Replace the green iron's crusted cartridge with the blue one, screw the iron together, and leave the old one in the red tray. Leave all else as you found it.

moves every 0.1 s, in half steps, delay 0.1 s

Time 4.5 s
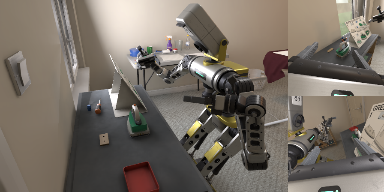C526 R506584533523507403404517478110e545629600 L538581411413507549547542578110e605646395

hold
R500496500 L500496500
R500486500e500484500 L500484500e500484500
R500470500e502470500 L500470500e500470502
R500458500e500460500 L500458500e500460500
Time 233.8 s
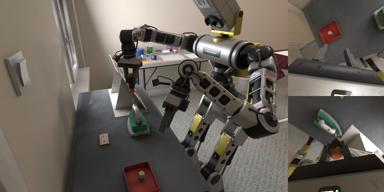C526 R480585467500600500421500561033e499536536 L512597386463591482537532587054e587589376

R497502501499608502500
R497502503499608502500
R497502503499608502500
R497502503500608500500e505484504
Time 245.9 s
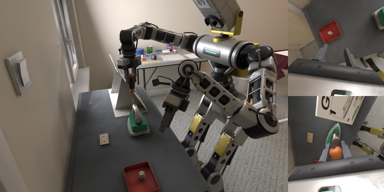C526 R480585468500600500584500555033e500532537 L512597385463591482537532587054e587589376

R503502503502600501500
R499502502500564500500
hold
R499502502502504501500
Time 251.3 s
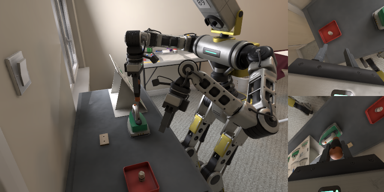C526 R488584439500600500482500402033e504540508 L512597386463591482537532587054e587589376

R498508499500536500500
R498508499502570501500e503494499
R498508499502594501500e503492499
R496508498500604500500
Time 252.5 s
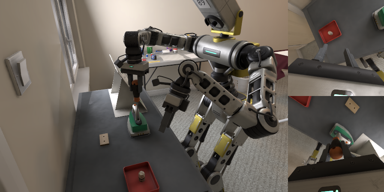C526 R486584439499600500424500565033e505537508 L512597386463591482537532587054e587589376

R499508502501608498500
R497504501500608500500
R499502502500608500500
R501502503499608502500
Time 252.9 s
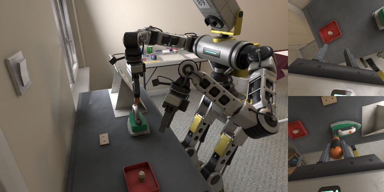C526 R486585439500600500496500600033e505536509 L512597386463591482537532587054e587589376

R501502503502608501500
R501502503500608500500e502486501
R501502503500608500500
R502502501500608500500
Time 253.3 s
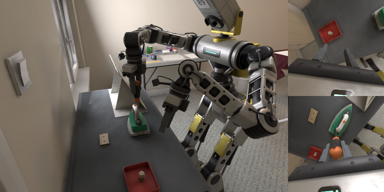C526 R487585440500600500570501571033e505534510 L512597386463591482537532587054e587589376

R502502501503608499500
R502502501502600501500
R502502501500562500500
R502502501500522500500
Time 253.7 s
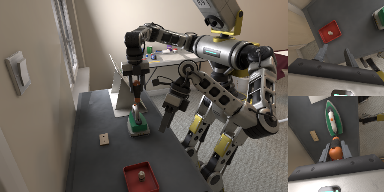C526 R487585440499600500599501512033e506532510 L512597386463591482537532587054e587589376

R500502500
hold
R500500500
R500494500
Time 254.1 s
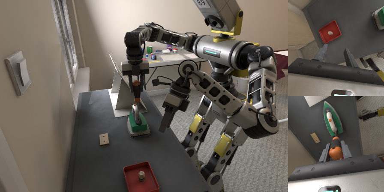C526 R487585440500600500599501510033e506532510 L512597386463591482537532587054e587589376

R500488500501492498500
R500488500500454500500
R498494499500414500500
R497500501500396500500
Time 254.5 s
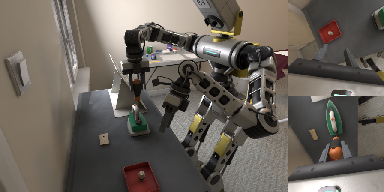C526 R487583440500600500590500543033e506532509 L512597386463591482537532587054e587589376

R496500498500394500500
R498500499500394500500
R499500497500394500500
R499500497500392500500
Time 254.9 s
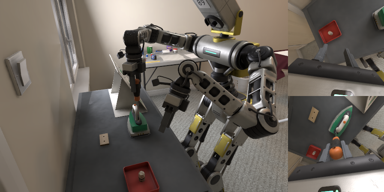C526 R487583440500600500532500595033e505534509 L511597386463591482537532587054e587589376

R499500497498392499500
R499500497498394499500
R499498497500394500500
R502500496500392500500
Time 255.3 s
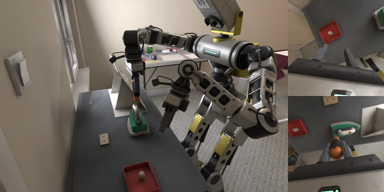C526 R486583439500600500453500588033e505536508 L511597386463591482537532587054e587589376

R503500497500392500500
R503500499500394500500
R503500499498394499500
R503500499498392499500
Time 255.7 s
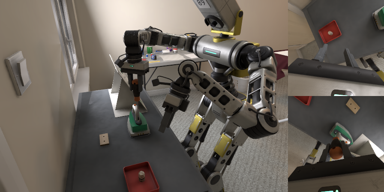C526 R487583439500600500403500526033e505538508 L511597386463591482537532587054e587589376

R503498499500392500500
R503500499500394500500
R503500499500394500500
R501500503500392500500
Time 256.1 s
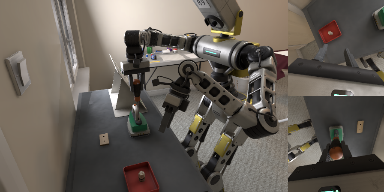C526 R488583438500600500415500448033e505539508 L511597385463591482537532587054e587589376

R501498503500392500500
R501498503500394500500
R504500502500394500500
R501500503500392500500
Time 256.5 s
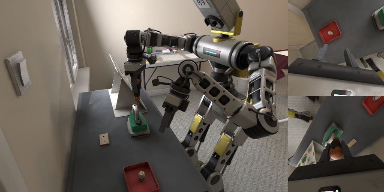C526 R488583439500600500480500402033e504540508 L511597386463591482537532587054e587589376

R501500503501400498500
R502500501501438498500
R500500500500478500500
hold
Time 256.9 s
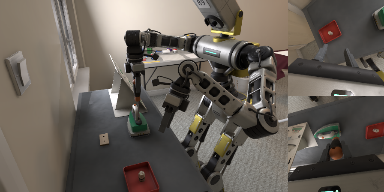C526 R488583439500600500528500404033e504541508 L511597385463591482537532587054e587589376

hold
R500506500
R501512498500506500500
R501510498500536500500
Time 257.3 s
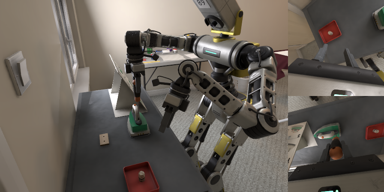C526 R488584439500600500526500403033e504541508 L511597386463591482537532587054e587589376

R501504498500570500500
R501502498498594499500
R499502497498604499500
R499502497500608500500e503488497
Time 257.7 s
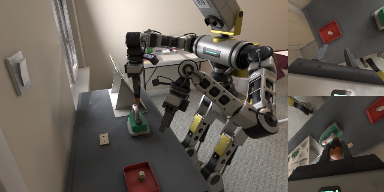C526 R488585439499600500462500407033e504541508 L512597386463591482537532587054e587589376

R497502497500610500500
R499502497500610500500
R498502499498610499500
R498502499498608499500
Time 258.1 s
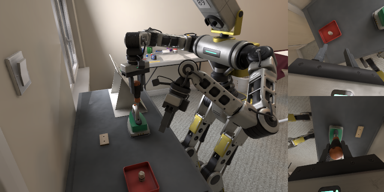C526 R487585439500600500406500466033e505539508 L512597386463591482537532587054e587589376

R496502498500608500500
R498502499500610500500
R497502501500610500500
R497502501498610499500
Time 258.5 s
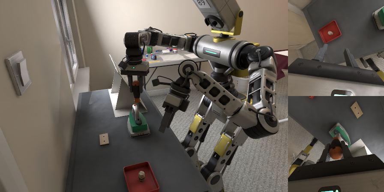C526 R487585439500600501411500546033e505538508 L512597386463591482537532587054e587589376

R497502501500610500500
R499502502500610500500
R499502502500610500500
R499502502500610500500
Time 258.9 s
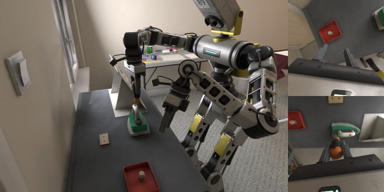C526 R487585439500600500475500597033e505537508 L512597386463591482537532587054e587589376

R501502503500608500500
R501502503500608500500
R501502503500610500500
R502502501500610500500
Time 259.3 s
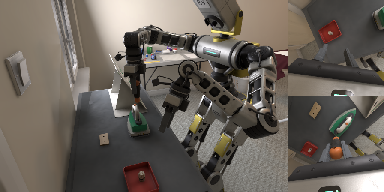C526 R487585440500600500554500584033e505535509 L512597386463591482537532587054e587589376

R502502501500610500500
R502502501500610500500
R502502501501602498500
R502502501501564498500
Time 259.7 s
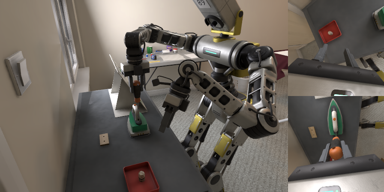C526 R487585440500600500598500518033e505533510 L512597386463591482537532587054e587589376

hold
hold
R500502500
hold
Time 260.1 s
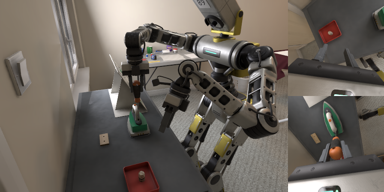C526 R487585440500600500600500508033e505533510 L512597386463591482537532587054e587589376

R500500500
R502494501
R502488501500492500500
R500488500500454500500
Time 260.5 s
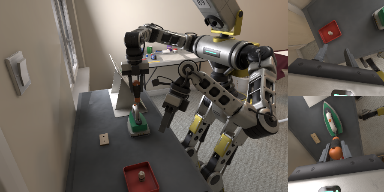C526 R487584440500600500599500511033e506532510 L511597385463591482537532587054e587589376

R498494499500414500500
R496500498500398500500
R496500498500394500500
R498500499500394500500
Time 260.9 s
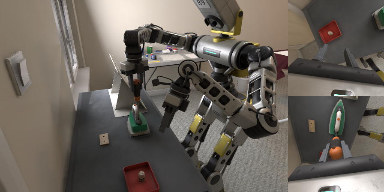C526 R487583440500600500568500574033e505534509 L511597386463591482537532587054e587589376

R499500497499394502500
R499500497499392502500
R499500497500392500500
R499500497501394498500
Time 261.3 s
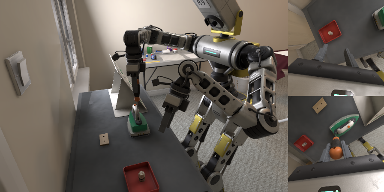C526 R487583439500600500493500600033e505536509 L511597386463591482537532587054e587589376

R501500498500394500500
R501498498498392499500
R501498498498392499500
R501500498500394500500
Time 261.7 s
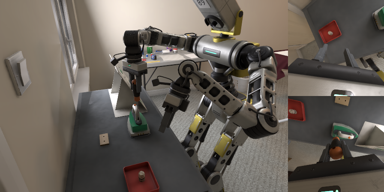C526 R487583439500600500423500564033e505538508 L511597386463591482537532587054e587589376

R503500497500392500500
R503500499500392500500
R503500499500394500500
R502500501500394500500
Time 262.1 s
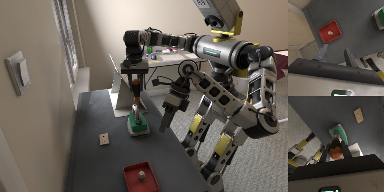C526 R487583439500600500401500488033e505539508 L511597386463591482537532587054e587589376

R502500501500392500500
R502500501500392500500
R504498502500394500500
R504498502500394500500
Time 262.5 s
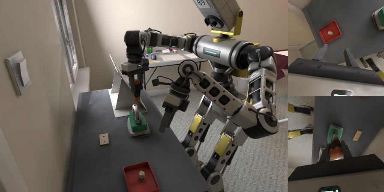C526 R488583439499600500433500426033e504540508 L511597386463591482537532587054e587589376

R501500503501392498500
R501500503501392498500
R501502503500400500500
R501506503500438500500
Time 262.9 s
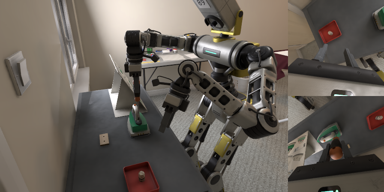C526 R488583439500600500516500401033e504541508 L511597385463591482537532587054e587589376

R500512500500484500500
R499510497500534500500
R499504497500572500500
R499502497500594500500
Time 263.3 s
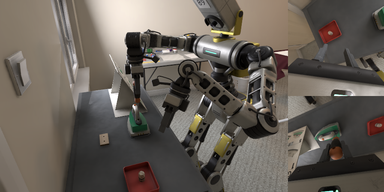C526 R488585439500600500507500400033e504542508 L512597386463591482537532587054e587589376

R499502497500604500500e503490499
R499502497500608500500
R499502497500608500500
R499502497500608500500
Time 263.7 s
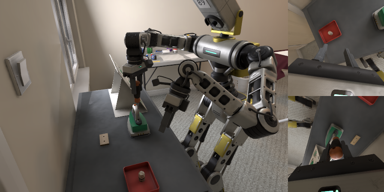C526 R487585439500600501427500432033e504540508 L512597386463591482537532587054e587589376

R498502499500610500500
R498502499500610500500
R497502501500610500500
R497502501499608502500
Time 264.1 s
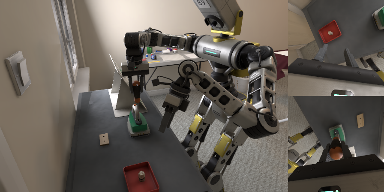C526 R487585439500600501400500509033e505539507 L512597386463591482537532587054e587589376

R497502501499608502500
R497502501500610500500
R497502501500610500500
R497502501500608500500
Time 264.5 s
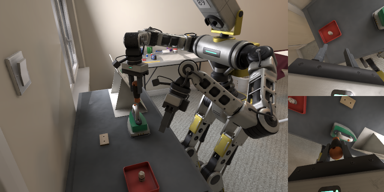C526 R487585439500600501439500579033e505538508 L512597386463591482537532587054e587589376

R498502504499608502500
R498502504499610502500
R499502502500610500500
R499502502500610500500
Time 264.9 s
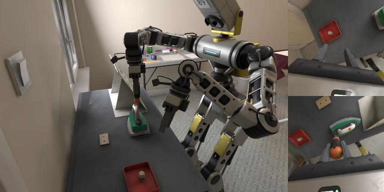C526 R487585440500600500517500599033e505537509 L512597386463591482537532587054e587589376

R502502501502608501500
R502502501502608501500
R502502501500610500500
R501502503500610500500
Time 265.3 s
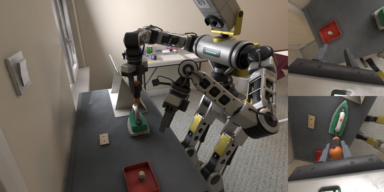C526 R487585440500600500584500554033e505535509 L512597386463591482537532587054e587589376

R502502501500600500500e504484502
R502502501500562500500
R502502501502522501500
R500502500
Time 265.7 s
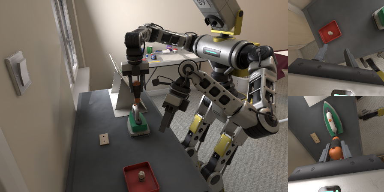C526 R487585440500600500600500508033e505533510 L512597386463591482537532587054e587589376

hold
R500500500
R500494500
R500488500500492500500
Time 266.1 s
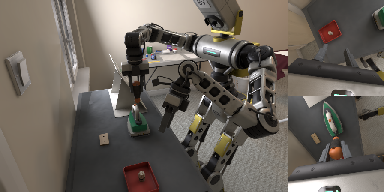C526 R487585440500600500600500508033e506533509 L511597386463591482537532587054e587589376

R499488502500454500500
R497494501500414500500
R496500498500398500500
R496500498500394500500
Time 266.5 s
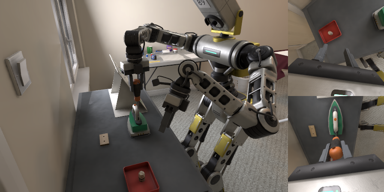C526 R487583440500600500582500558033e505533509 L511597386463591482537532587054e587589376

R501500498500392500500
R499500497500392500500
R499500497500394500500
R499500497500394500500
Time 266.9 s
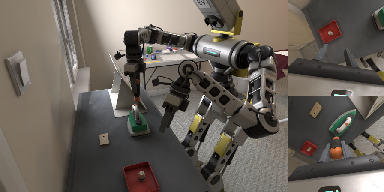C526 R486583439500600500514500599033e505535509 L511597385463591482537532587054e587589376

R501500498498392499500
R501500498498392499500
R499498497500394500500
R502498496500394500500
